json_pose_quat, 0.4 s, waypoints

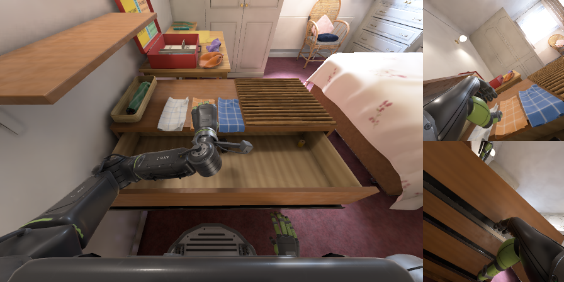R 199 -255 473, 77 0 -64, 64 0 77, 96, tips 15 -11 123, 21 104 125, 4 107 125, -12 105 122, -28 105 102. L 488 0 816, 72 -3 -69, -69 -6 -72, 30, tips 15 -25 124, 21 -69 125, 4 -69 126, -13 -70 122, -27 -71 109. Base. Head 0 50. Camera 96 0 1153, 64 0 -77, 0 -100 0
{"right": {"position": [0.199, -0.255, 0.473], "rotation": [0.302, 0.641, 0.638, 0.300], "gripper": 0.096, "thumb": [0.015, -0.011, 0.123], "index": [0.021, 0.104, 0.125], "middle": [0.004, 0.107, 0.125], "ring": [-0.012, 0.105, 0.122], "little": [-0.028, 0.105, 0.102]}, "left": {"position": [0.488, 0.000, 0.816], "rotation": [0.259, -0.667, 0.633, -0.295], "gripper": 0.030, "thumb": [0.015, -0.025, 0.124], "index": [0.021, -0.069, 0.125], "middle": [0.004, -0.069, 0.126], "ring": [-0.013, -0.070, 0.122], "little": [-0.027, -0.071, 0.109]}, "base": [0.000, 0.000, 0.000], "head": [0.000, 0.873]}

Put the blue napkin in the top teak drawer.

{"right": {"position": [0.189, -0.260, 0.484], "rotation": [0.300, 0.642, 0.639, 0.298], "index": [0.021, 0.106, 0.124], "ring": [-0.012, 0.107, 0.122]}, "left": {"rotation": [0.259, -0.668, 0.633, -0.295], "gripper": 0.029, "thumb": [0.015, -0.024, 0.124], "middle": [0.004, -0.069, 0.125], "little": [-0.028, -0.071, 0.109]}, "head": [-0.002, 0.874]}
